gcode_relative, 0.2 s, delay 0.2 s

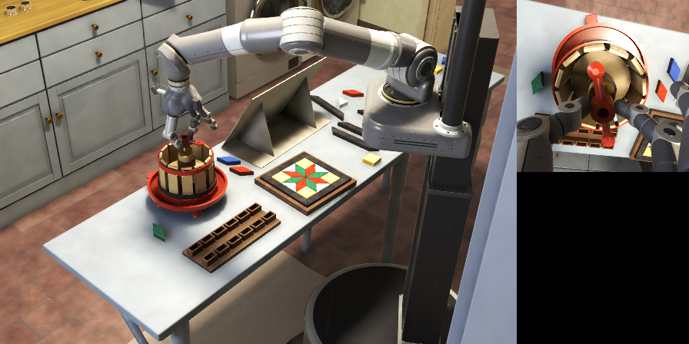R 677 101 1000, -1 -4 -100, -42 -91 4, 27, tips 0 -27 176, 30 94 176, 0 24 178, -30 103 174. Base. Camera 155 1807 2147, 14 -80 -58, -98 -18 1

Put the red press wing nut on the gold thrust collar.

G91 G1 X0.8 Y2.3 Z-0.9 A-0.6 B0.4 C0.0 S65.2
M100 (thumb) 0.0 -15.8 0.0
M100 (index) 0.0 15.8 -8.8
M100 (middle) 0.0 18.3 -0.9
M100 (ring) 0.0 11.8 -9.0
